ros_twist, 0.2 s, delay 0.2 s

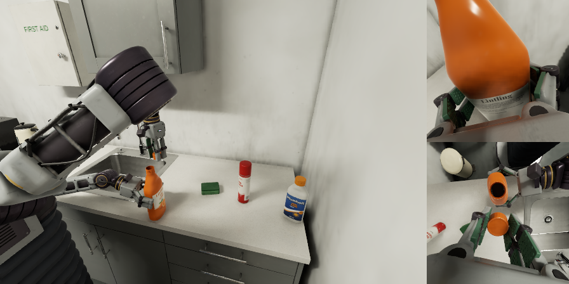R 497 -314 1191, 1 0 -100, 37 93 0, 36. L 439 -317 1017, 13 -94 -31, -99 -14 0, 98. Camera -130 -743 1576, 87 25 -42, 27 -96 -1

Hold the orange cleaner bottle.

right_twist: {linear: {x: -0.106, y: 0.008, z: -0.002}, angular: {x: 0.00, y: 0.02, z: 0.00}}
right_gripper: {position: 0.026}
left_twist: {linear: {x: 0.000, y: 0.000, z: 0.000}, angular: {x: 0.00, y: 0.00, z: 0.00}}
left_gripper: {position: 0.089}
